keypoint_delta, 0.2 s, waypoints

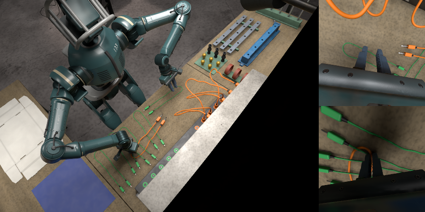R -265 1118 354, 0 100 -1, -96 0 27, 5. L -5 997 699, 27 94 -21, -61 0 -79, 22. Base. Camera 1134, -8 86 50, 100 9 0

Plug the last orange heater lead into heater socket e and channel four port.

R500494500495500501504500499 L499500500499500500500500499 B500501500
